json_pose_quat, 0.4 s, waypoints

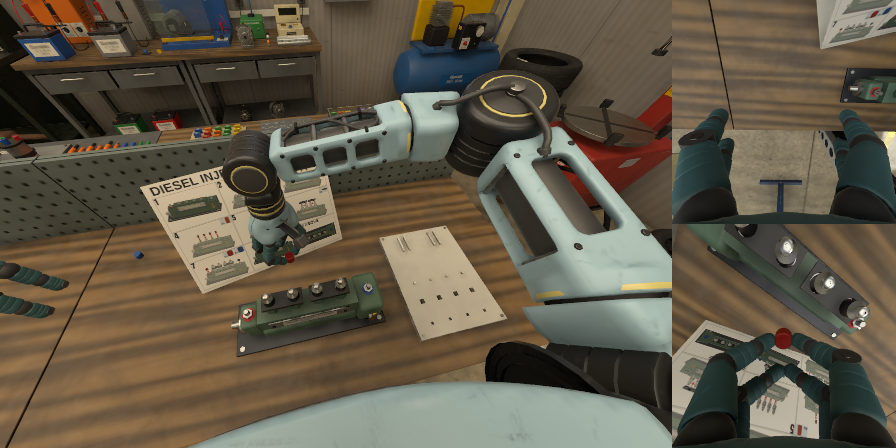R 397 39 188, 0 -1 -100, -57 82 -1, 14, tips 19 -16 131, 19 15 131, -19 7 128, -19 -7 128. L 315 398 306, 0 0 -100, 0 -100 0, 112, tips 19 66 131, 19 -66 131, -19 -66 131, -19 66 131. Base. Head -13 52. Camera 127 -14 596, 60 -14 -78, -22 -98 0
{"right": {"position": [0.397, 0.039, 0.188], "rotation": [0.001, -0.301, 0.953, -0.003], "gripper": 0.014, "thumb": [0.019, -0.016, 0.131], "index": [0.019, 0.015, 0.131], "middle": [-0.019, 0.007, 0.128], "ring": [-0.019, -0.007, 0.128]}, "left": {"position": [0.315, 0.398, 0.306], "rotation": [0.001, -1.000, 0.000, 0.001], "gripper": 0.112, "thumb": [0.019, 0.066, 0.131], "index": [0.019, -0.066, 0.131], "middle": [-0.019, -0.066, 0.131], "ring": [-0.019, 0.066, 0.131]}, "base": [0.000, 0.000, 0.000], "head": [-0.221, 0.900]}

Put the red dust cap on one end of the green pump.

{"right": {"position": [0.330, 0.147, 0.168], "rotation": [-0.003, -0.430, 0.903, 0.000], "gripper": 0.000, "thumb": [0.019, -0.009, 0.129], "index": [0.019, 0.005, 0.127], "middle": [-0.019, 0.005, 0.127], "ring": [-0.019, -0.005, 0.127]}, "left": {"position": [0.316, 0.398, 0.306], "rotation": [0.000, -1.000, 0.000, 0.001]}}
